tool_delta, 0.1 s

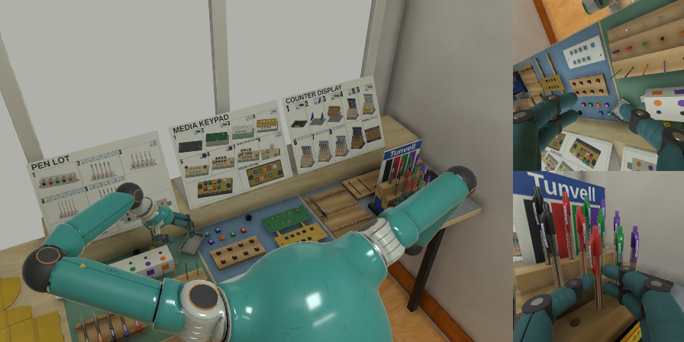R 551 1140 1267, 22 -2 98, 98 -2 -22, 9, tips 0 -14 145, 12 12 146, -12 12 146. L -223 1024 966, 44 86 23, -88 47 -7, 50, tips 0 34 145, 12 -33 147, -12 -32 146. Base. Camera 1259, 0 63 78, 100 0 0

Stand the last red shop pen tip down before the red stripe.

R500500500500500500502t500499500i500501500m500501500 L500500500500500500501t500500500i500501500m500500500 B500500500
